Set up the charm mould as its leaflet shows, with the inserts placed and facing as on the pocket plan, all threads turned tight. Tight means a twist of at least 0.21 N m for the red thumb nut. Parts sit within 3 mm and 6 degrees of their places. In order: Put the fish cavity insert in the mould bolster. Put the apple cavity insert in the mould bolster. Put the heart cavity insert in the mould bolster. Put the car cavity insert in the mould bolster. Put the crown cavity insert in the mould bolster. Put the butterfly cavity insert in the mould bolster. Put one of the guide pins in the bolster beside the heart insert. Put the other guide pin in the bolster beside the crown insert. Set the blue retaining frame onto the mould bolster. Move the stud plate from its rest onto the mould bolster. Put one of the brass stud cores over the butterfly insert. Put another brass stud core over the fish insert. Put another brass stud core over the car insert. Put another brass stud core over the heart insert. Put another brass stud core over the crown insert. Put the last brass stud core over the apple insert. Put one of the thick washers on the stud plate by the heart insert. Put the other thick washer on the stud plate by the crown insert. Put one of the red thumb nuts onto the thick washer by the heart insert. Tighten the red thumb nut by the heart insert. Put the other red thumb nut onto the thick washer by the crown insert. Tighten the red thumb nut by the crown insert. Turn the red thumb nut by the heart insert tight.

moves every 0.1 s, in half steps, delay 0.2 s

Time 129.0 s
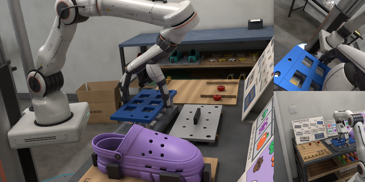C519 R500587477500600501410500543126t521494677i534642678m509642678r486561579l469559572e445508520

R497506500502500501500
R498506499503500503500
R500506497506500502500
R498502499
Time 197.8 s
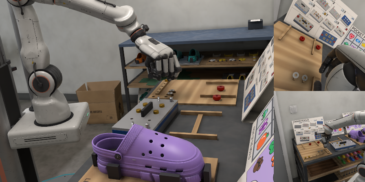C519 R520588537500600499584499445013t525542654i525591656m509562605r486557593l470555584e392488549

R515500609503482503500
R514502607504480501500
R513502605504480501500
R511514586503484500500
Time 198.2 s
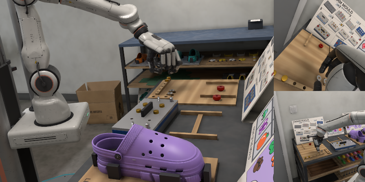C519 R523588561499600499590500457013t525542654i525591656m509562605r486557593l470555584e397488549

R507538555
R503550528504496501500
R500548510
R500532500
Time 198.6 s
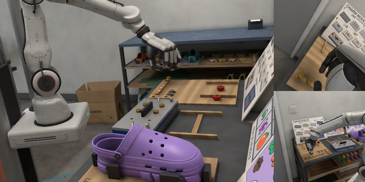C519 R525594577499600499594501465013t525542654i525591656m509562605r486557594l470555584e404488552

hold
R498502499
hold
hold
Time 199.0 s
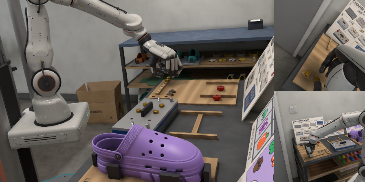C519 R525599577498600500594502466013t525542654i525591656m509562605r486557593l470555584e406489552

R497506497
R496516499500500497500
R496522499
R497522500500500500500
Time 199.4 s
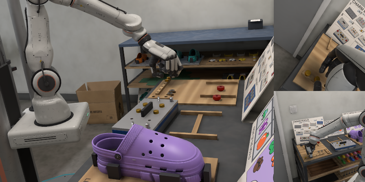C519 R525600577499600501594501466013t525542654i525591656m509562605r486557593l470555584e406489552

R498512499
hold
hold
hold
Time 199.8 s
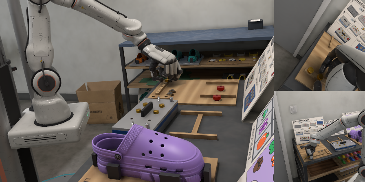C519 R525604577499600500594501466013t525542654i525591656m509562605r486557593l470555584e407489553

hold
hold
hold
R500498497
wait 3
Rt500505500i501495500
Rt500511500i501489500
Rt500504499i500496499r500500499l500500499
Rt500499500i500499500r500500501l500500501
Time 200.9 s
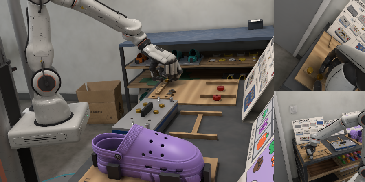C519 R525604577499600500594501466010t525544655i525589656m509562605r486557593l470555584e407489553

Rt500500498i501496498r500500499l500500499
Rt501509496i502488495m500500496r500501496l500501497
Rt502516493i503483492m500499495r500500496l501501496
Rt502515493i503484492r500500496l501501496
